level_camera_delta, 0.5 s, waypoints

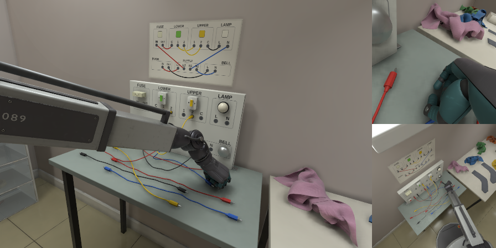R 155 413 586, 4 95 31, 96 5 -29, 0, tips 18 35 104, 18 61 104, 6 36 87, -9 32 78, -18 32 70. Base. Camera 1191, 2 29 96, 100 -8 0

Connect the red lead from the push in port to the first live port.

R497490489500487500500t500500500i500500500m500500500r500500499l501500500
